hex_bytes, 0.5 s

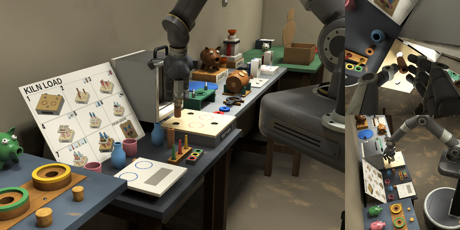R 18 385 1297, 0 97 26, -4 -26 96, 22, tips 0 -22 176, 30 21 178, 0 24 178, -30 21 178. Base. Camera 534, 0 32 95, 100 0 0

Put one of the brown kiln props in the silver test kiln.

82A84B9097F48177F3F32800800800800800800800800800800800800800800800
